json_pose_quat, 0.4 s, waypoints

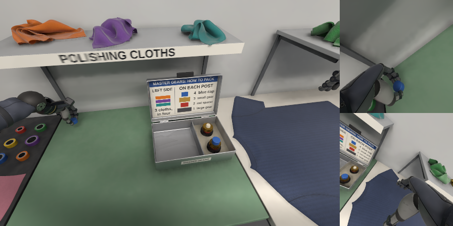R 429 -435 338, 0 0 -100, 100 0 0, 96, tips 15 -12 123, 21 106 124, 4 106 125, -13 107 122, -28 104 102. L 627 462 63, 0 0 -100, -99 -16 0, 23, tips 15 -28 124, 25 -66 125, 6 -67 125, -10 -42 57, -22 -41 51. Head 0 43. Camera 133 0 568, 73 0 -68, 0 -100 0
{"right": {"position": [0.429, -0.435, 0.338], "rotation": [0.001, -0.707, -0.707, 0.000], "gripper": 0.096, "thumb": [0.015, -0.012, 0.123], "index": [0.021, 0.106, 0.124], "middle": [0.004, 0.106, 0.125], "ring": [-0.013, 0.107, 0.122], "little": [-0.028, 0.104, 0.102]}, "left": {"position": [0.627, 0.462, 0.063], "rotation": [0.001, -0.761, 0.649, -0.001], "gripper": 0.023, "thumb": [0.015, -0.028, 0.124], "index": [0.025, -0.066, 0.125], "middle": [0.006, -0.067, 0.125], "ring": [-0.010, -0.042, 0.057], "little": [-0.022, -0.041, 0.051]}, "head": [0.000, 0.750]}

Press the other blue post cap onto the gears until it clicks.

{"right": {"position": [0.428, -0.435, 0.338]}, "left": {"position": [0.569, 0.386, 0.081], "rotation": [-0.002, -0.717, 0.697, -0.002], "gripper": 0.009, "thumb": [0.019, -0.061, 0.110], "index": [0.022, -0.049, 0.119], "middle": [0.005, -0.051, 0.118], "ring": [-0.011, -0.042, 0.056], "little": [-0.021, -0.041, 0.052]}}
